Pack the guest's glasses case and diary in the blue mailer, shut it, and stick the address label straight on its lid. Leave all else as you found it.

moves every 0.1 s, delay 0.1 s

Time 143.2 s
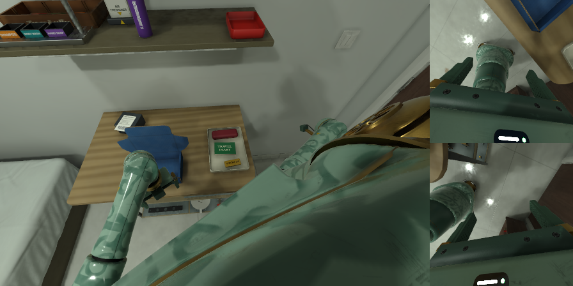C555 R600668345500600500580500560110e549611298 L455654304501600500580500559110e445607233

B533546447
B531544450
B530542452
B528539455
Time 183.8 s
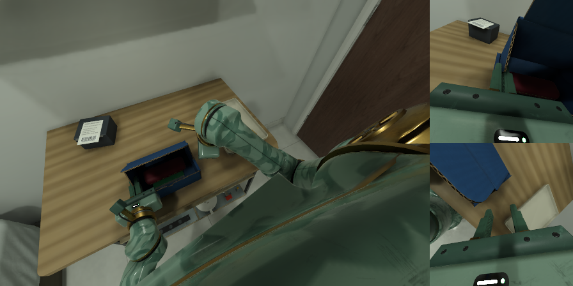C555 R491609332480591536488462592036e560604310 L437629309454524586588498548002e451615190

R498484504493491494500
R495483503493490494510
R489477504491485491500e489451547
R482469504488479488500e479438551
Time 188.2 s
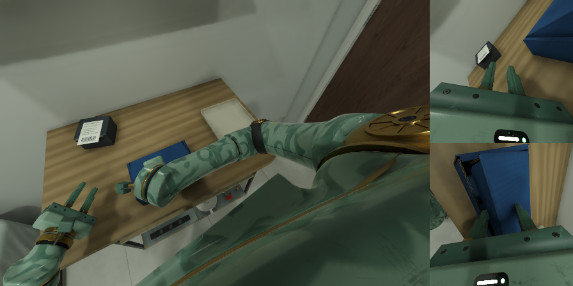C555 R460629313476586544459450576059e534592325 L404624305499525597549585479024e393585185

R504501493483500491506 L471502533496513525503
R504503492483500491500 L471503539497510518500
R504506492484500491500 L471506544497507512500
R504508493485500492500 L471506548498504509500
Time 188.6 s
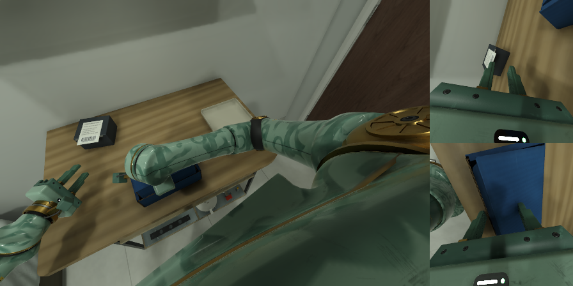C555 R461630310488597523454474585065e533590326 L392626321506530595519593469027e390583201

R503510495485500492500 L473507548498503508500
R502510497486500492500e498501497 L477507543499503507500
R502509498489500494500 L481505535499503506500
R501508499493501496500 L490504519
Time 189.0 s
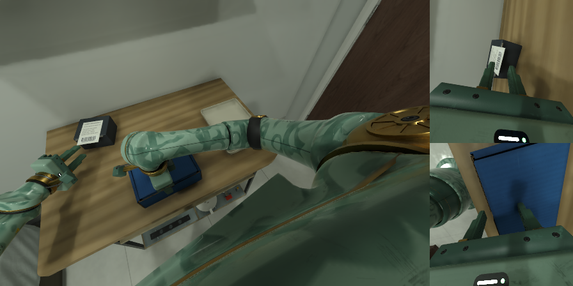C555 R462634308498600502452497588065e532590325 L381629340508532594507594467027e397587222

R501507499496501497500 L497502507
R501505499 L500501500
hold
R501506500
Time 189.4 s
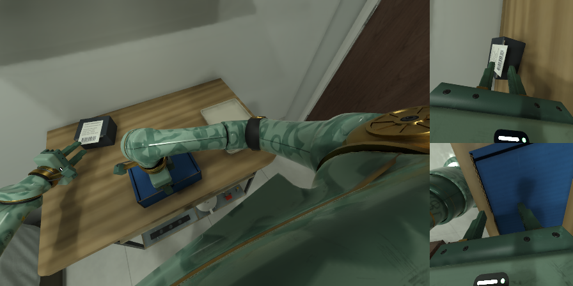C555 R462635308499600501452499588065e531590325 L381629341507533594507594467027e398587225

hold
hold
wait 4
L499501501
hold
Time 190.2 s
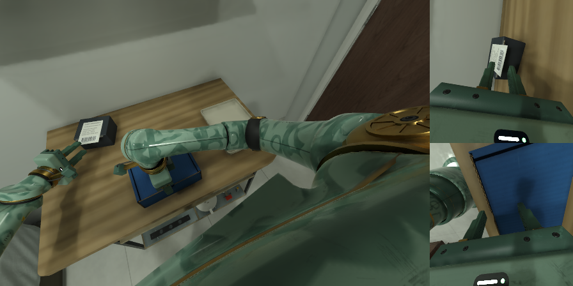C555 R462635308499600501452498588065e531591325 L380629341507533594507594467027e398587225

hold
hold
R502491504498500499497 L500502509500500500497
R503478512498500499474 L500505518
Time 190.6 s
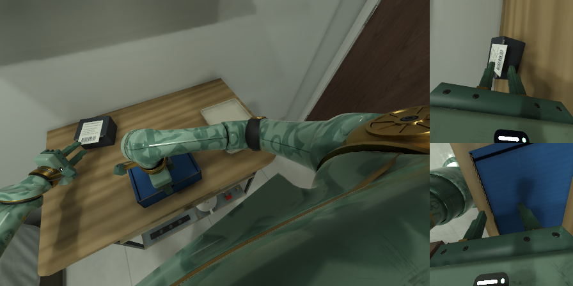C555 R462632310500600500452500588048e532590326 L381630344508532594507594467024e399587227

R505477531 L501506523
R508487546500499500477 L502506520500499500489
R510493554e516493510 L502499512
R510494554500500500485e513494508 L501493504499500500486
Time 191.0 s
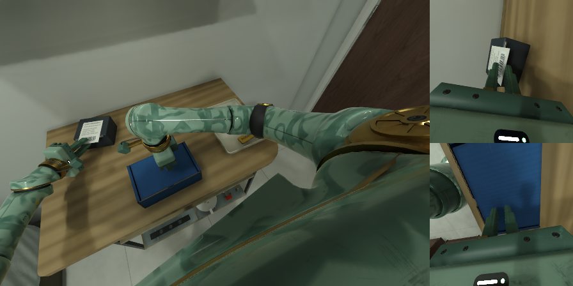C555 R465627328500600500452500587001e536584332 L381631350507532594507594467002e405586237

R508495548e509494507 L499493500
R506496539e506494506
R504497522e503497503
R502498508
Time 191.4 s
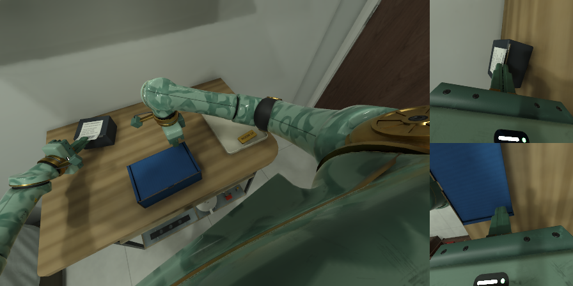C555 R468625342500600499452501588000e539582334 L381630350507533594507594466000e403585236

hold
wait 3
R500500499
hold
R500500499
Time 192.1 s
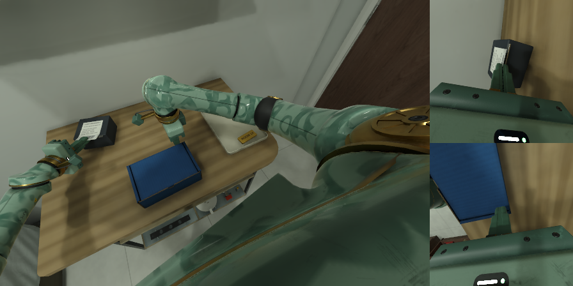C555 R468625342500600500452500588000e539582334 L381630350507533594507594466000e404585236

R500500499
hold
L500497497501500501500
L502487489506500501500
L506476479511500502500
L518472471512499503500
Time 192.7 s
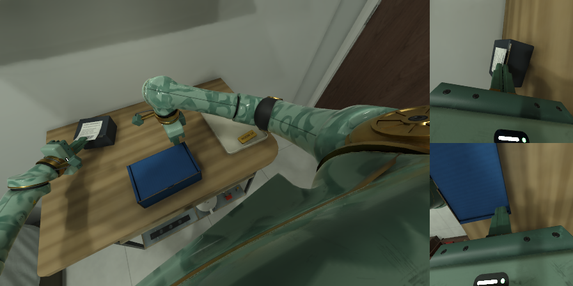C555 R468625342500600500452500588000e539582334 L382625346507526596506596474000e402589228

L532476469510497503500
L545485474507496501500
L553492480504495500500
L557497483502494500500
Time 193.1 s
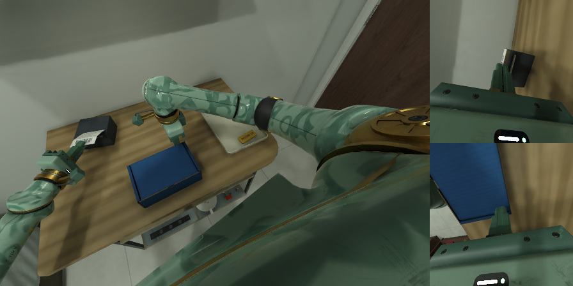C555 R468625342500600500452500588000e539582335 L398619335500517599504598483000e398591211

L557499483501494500500
L557500483500494499500
L555500483500494499500e515514498
L555500484500494500500
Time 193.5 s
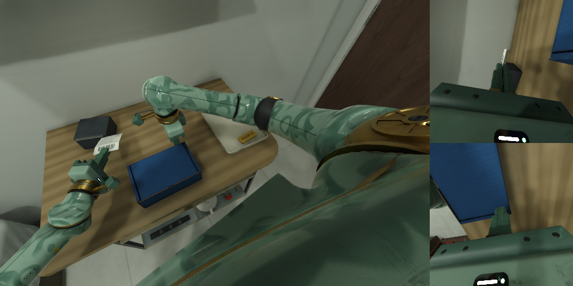C555 R468625342500600500452500588000e539582334 L421619328491517598507598484000e400594209

L555499484500494500500
L555500484500494500500
L554499484501494500500
L554501483501494500500
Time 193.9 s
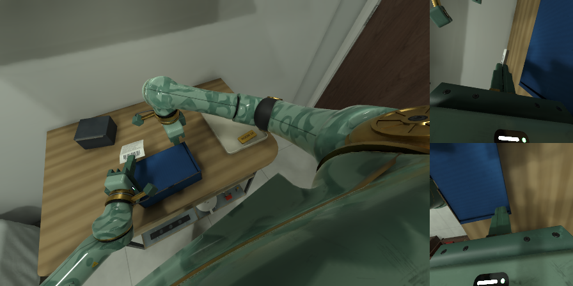C555 R468626342500600500452500588000e539582334 L442619322484517597508598484000e414604208

L551503483500494500500e543521499
L539512483500496500500e532514496
L525522484e521509492
L513524487e512505491
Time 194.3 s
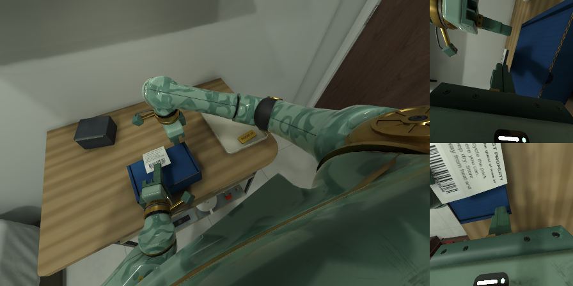C555 R468626342500600500452500588000e538582334 L460622315477517596509598485000e428611205

L506520491500500500500e506502494
L503511495e502500498
L501504498
hold
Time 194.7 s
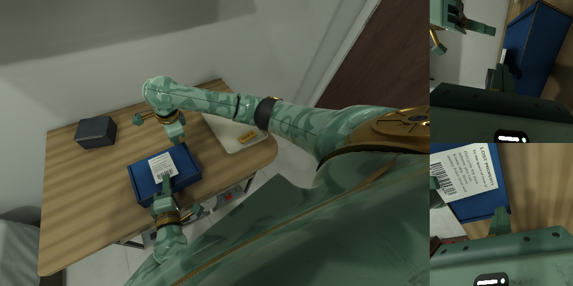C555 R468626342500600500452500588000e539582334 L463629312477517596509598485000e429611204

hold
R486502491500499500500
R471505482
R462509477
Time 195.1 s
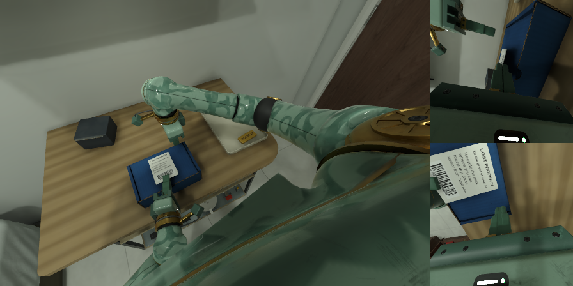C555 R462627338500600500451500587000e533582333 L463629312477517596509598485000e429611204

R464512478
R477516486
R490518494
R498512498
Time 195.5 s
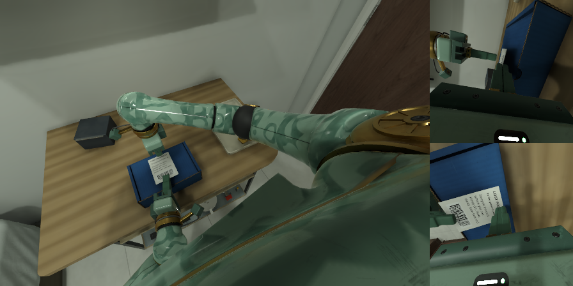C555 R452632333501600500451500587000e523584328 L463629312477517596509598485000e429611204

hold
R500502500
hold
L501499499501500500513
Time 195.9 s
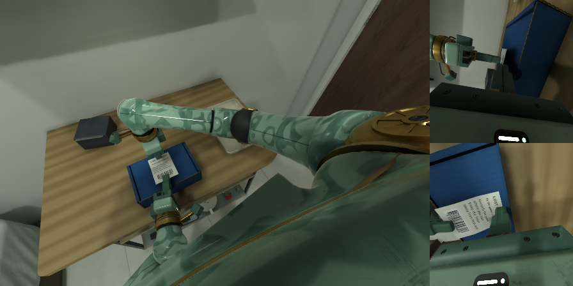C555 R451634332500600500451500587000e523585327 L462629312476517596509598485000e429611204

L501498499
L502498498500500500500
L505498490
L510498482500500500496
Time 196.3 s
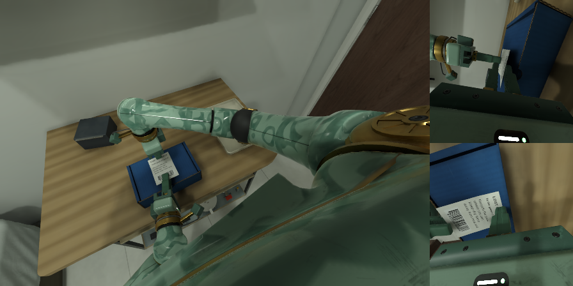C555 R451634332500600500451500587000e523585327 L464629310476517596508598485013e430612203

L512500478
L512503479500500500490
L507512487
R501502499 L502520497
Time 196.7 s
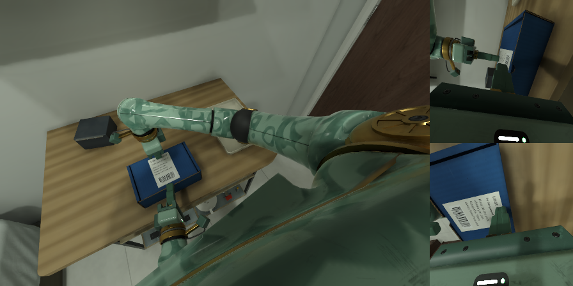C555 R451634332500600500451500587000e523585327 L468630302477517596508598485000e432612197

R502502496 L498521504
R505503491 L497517506
R509503485 L498510504
R513504480e512510497
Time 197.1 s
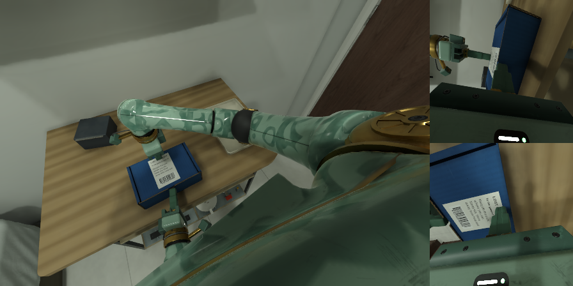C555 R453634330500600501451499587000e525586327 L467638304476516596508599485000e433613199

R515504476e513511496
R516504473
R517504472
R517504473
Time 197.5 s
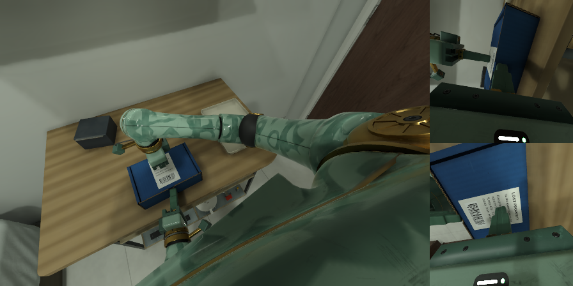C555 R458634321499600502451498587000e530589326 L468638303476516596508599485000e433613198

R516504475
R514504477
R511504480
R509504486
